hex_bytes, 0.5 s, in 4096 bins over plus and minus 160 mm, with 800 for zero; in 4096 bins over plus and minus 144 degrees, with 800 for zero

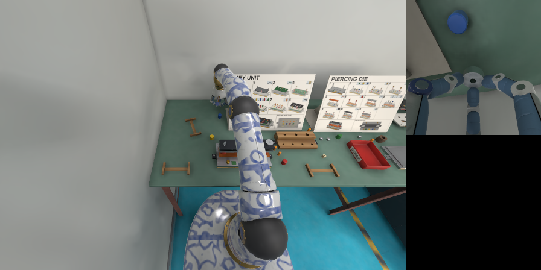R 103 632 750, 6 96 27, -74 -14 66, 19, tips 0 -24 146, 16 13 145, -7 4 140. Base. Camera 687, 0 79 61, 100 0 0

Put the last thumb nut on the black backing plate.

AEB61156D8047FA83AF8680080080080A7E98027FD80C811800800800
